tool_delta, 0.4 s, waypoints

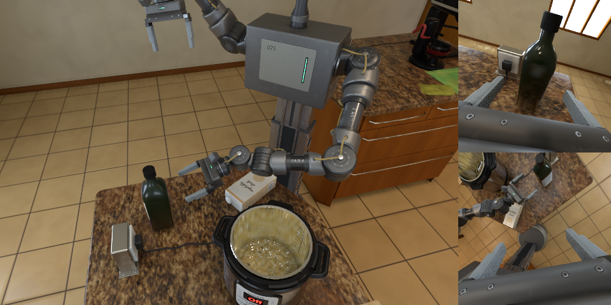R -175 359 887, 12 97 -23, -97 16 17, 110. L -151 740 647, -90 31 -30, -32 0 95, 110. Camera 908, 0 67 74, 100 0 0

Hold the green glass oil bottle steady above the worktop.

R500501500500500500500 L493508625493500503500
